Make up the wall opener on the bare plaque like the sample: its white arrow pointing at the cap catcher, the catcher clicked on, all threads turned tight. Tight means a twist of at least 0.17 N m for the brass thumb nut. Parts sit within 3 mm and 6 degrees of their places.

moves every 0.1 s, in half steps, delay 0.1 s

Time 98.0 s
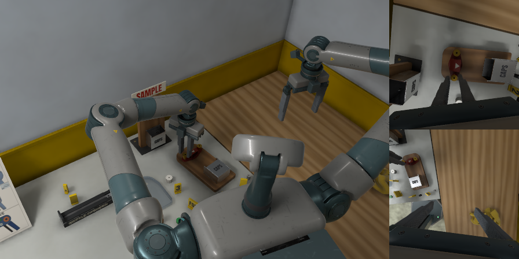C544 R608733517500600500593500536128e675655465 L510795523500600501593500464027e448704469

L500498498500366500500
L500496498500366500500e512482503
L498498498500366500500
L498498496500366500500
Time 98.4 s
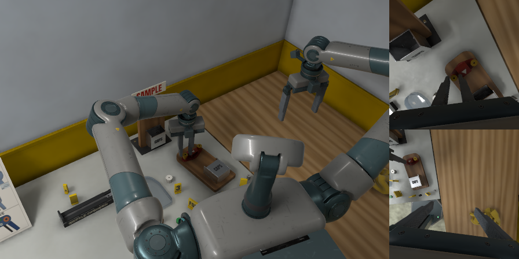C544 R608733517500600500593500536128e675655465 L510795523500600500585500552027e450701469

L500498498500368500500
L498498496500368498500
L500498498500368498500e516476502
L498498498500366500500
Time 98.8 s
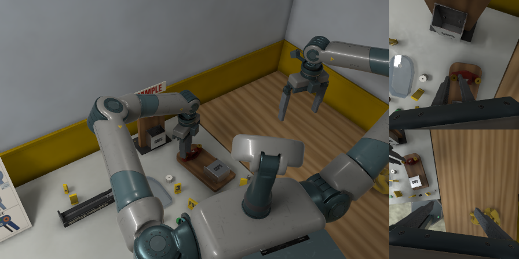C544 R608733517500600500593500536128e675655465 L510795523500600500531500595027e451698469

L500496498500374500500
L500498496500412500500
L498498498500454500500
L498498496
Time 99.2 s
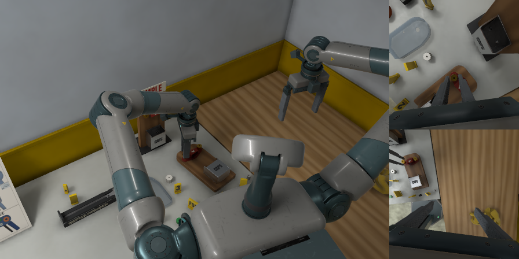C544 R608733517500600500593500536128e675655465 L510795524500600500473500596027e453693469

hold
hold
L500498498500502500473
hold
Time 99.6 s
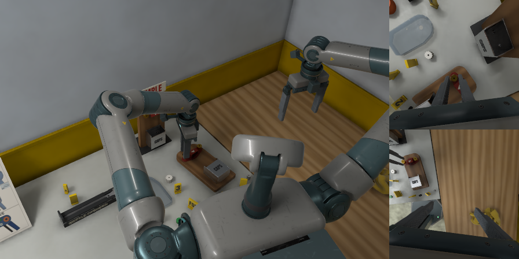C544 R608733517500600500593500536128e675655465 L510795523500600500472500596025e453693469

hold
hold
L500500496
L500510496
L502518496500506500500
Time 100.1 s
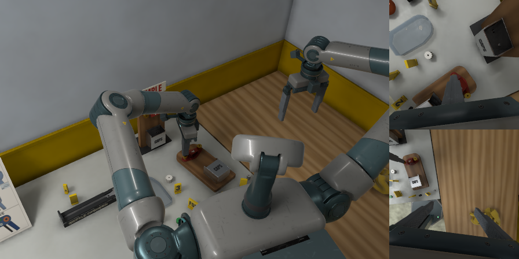C544 R608733517500600500593500536128e675655465 L510795523500600500473500596000e453694469

L500518498500546500500
L500512498500592500500
L500512498500626500500
L500512498500638500500
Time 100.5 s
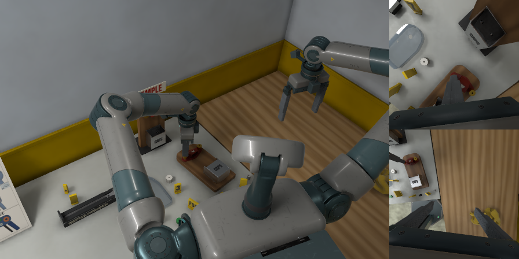C544 R608733517500600500593500536128e675655465 L510796523500600500515500599000e452697469

L500514498500640500500
L500514498500640500500
L500514498500640500500
L502514498500640500500
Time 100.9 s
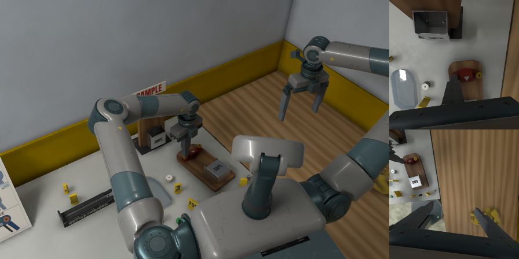C544 R608733517500600500593500536128e675655465 L510796523500600500584500555000e450701469

L502514498500640500500
L502514496500642498500e496526502
L502514496500642498500
L502514496500642500500
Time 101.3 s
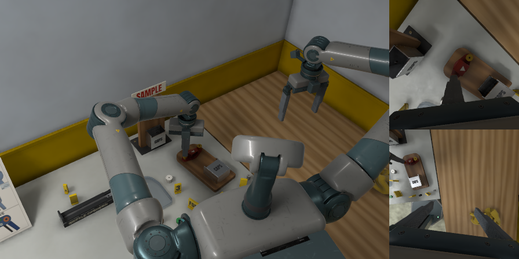C544 R608733517500600500593500536128e675655465 L510796524500600500593500463000e449704469

L502514496500640500500
L502514496500640500500
L502514496500640498500
L500514496500642500500
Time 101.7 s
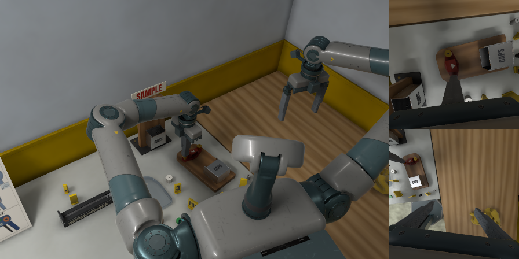C544 R608733517500600500593500536128e675655465 L510796524500600500544501410000e448707469

L500514496500642500500e500518502
L500514496500640500500
L500514496500640500500
L500514496500640500500
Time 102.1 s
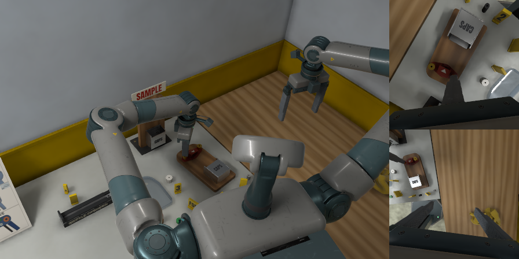C544 R608733517500600500593500536128e675655465 L510796524500600501453501412000e448709469

L500514496500642500500
L500514496500640500500
L500514496500640500500
L500514496500640500500
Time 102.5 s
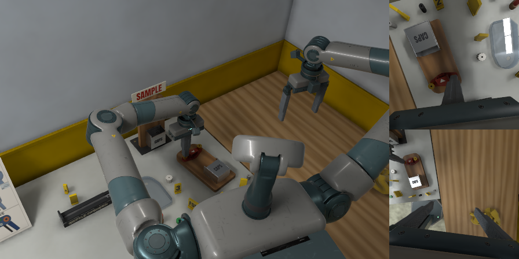C544 R608733517500600500593500536128e675655465 L511796523500600500406500467000e447711469

L500514496500642500500e502514502
L500514496500642500500e502514502
L500514498500640500500e502514502
L500506498500606500500e500510500
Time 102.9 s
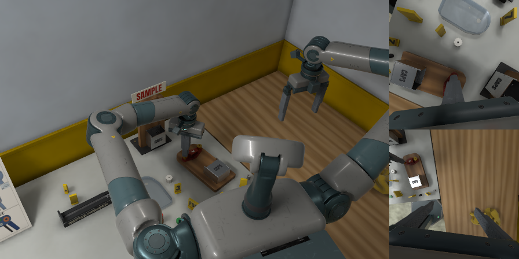C544 R608733517500600500593500536128e675655465 L510796523500600500413500549000e447712469

L500496498500560500500
L500492498500490500500
L500490498500426500500
L500492496502382500500
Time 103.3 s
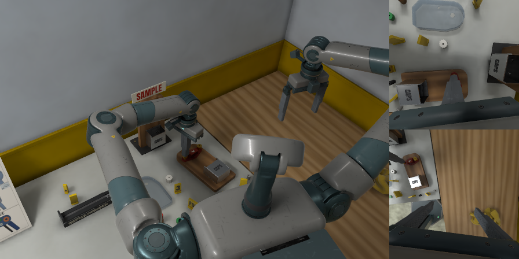C544 R608733517500600500593500536128e675655465 L511795524500600500412500548000e447712469

L498494496502366500500
L498498496500362500500e506488501
L498498498500360500500
L500500498500360500500
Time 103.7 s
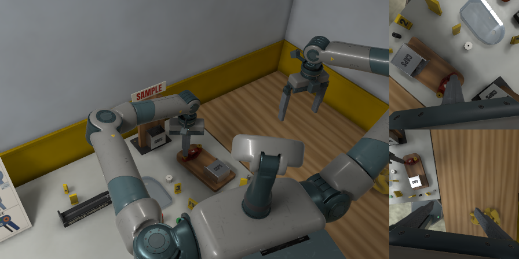C544 R608733517500600500593500536128e675655465 L510795523500600500406500467000e447710469

L500496498500360500500
L500498496500360498500
L500498498502360498500
L500500498502360500500
